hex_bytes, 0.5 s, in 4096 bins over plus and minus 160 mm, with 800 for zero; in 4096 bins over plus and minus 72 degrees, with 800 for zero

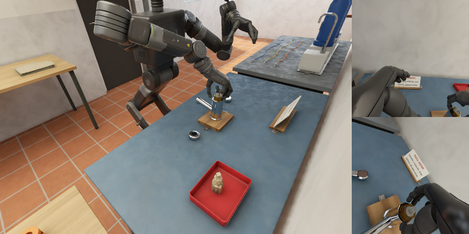R 160 403 682, -2 100 0, 99 2 -14, 47, tips 15 16 124, 24 77 125, 6 77 125, -10 40 66, -21 39 60. L 299 224 896, -29 67 -68, -87 11 48, 96, tips 15 12 123, 21 -106 124, 4 -106 125, -13 -107 122, -28 -104 102. Base. Camera 546, -4 60 80, 100 7 0

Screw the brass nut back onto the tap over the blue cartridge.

7FC8107FA7FE7F84DC846800800800800800800800800800800800800800800800800800800800800800000800800800800800800800800800800800800800800800800800800
